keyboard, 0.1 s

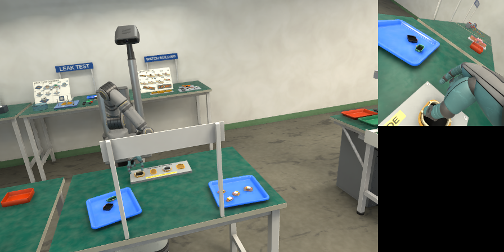R -350 720 1344, 11 95 -30, -91 -2 -41, 35, tips 13 7 104, 13 71 105, 5 37 58. Base. Camera 777, -3 34 94, 100 9 0

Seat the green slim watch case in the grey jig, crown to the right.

> a7 s14 i1 q7 j1 x1 middle 0 0 1
